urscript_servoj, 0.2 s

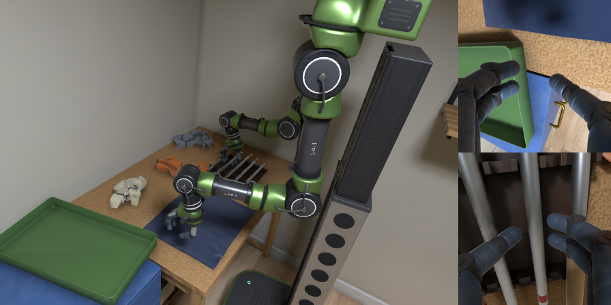R joints 17 5 74 -4 -111 -8, 432 -329 57, 15 -2 -99, 98 -16 15, 26, tips 0 -22 145, 12 21 146, -12 21 147. L joints 14 -14 108 -6 -108 -23, 389 285 138, 41 -6 -91, -90 13 -41, 30, tips 0 24 146, 12 -23 146, -12 -23 146. Torso joints 816. Base. Camera 36 956 939, 25 -81 -52, -92 -37 13
servoj([0.2892, 0.0940, 1.2949, -0.0689, -1.9293, -0.1380]) # right
rq_move(202) # right
set_thumb([0.000, -0.022, 0.145]) # right
set_index([0.012, 0.021, 0.146]) # right
set_middle([-0.012, 0.021, 0.147]) # right
servoj([0.2413, -0.2492, 1.8878, -0.1036, -1.8894, -0.4020]) # left
rq_move(194) # left
set_thumb([0.000, 0.024, 0.146]) # left
set_index([0.012, -0.023, 0.146]) # left
set_middle([-0.012, -0.023, 0.146]) # left
set_torso([0.816])
set_base([0.000, 0.000, 0.0000])

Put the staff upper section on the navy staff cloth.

servoj([0.2953, 0.1167, 1.2200, -0.0741, -1.8862, -0.1355]) # right
rq_move(201) # right
set_middle([-0.012, 0.022, 0.147]) # right
servoj([0.2459, -0.2432, 1.8979, -0.1003, -1.8927, -0.4063]) # left
set_index([0.012, -0.024, 0.146]) # left
set_middle([-0.012, -0.024, 0.147]) # left
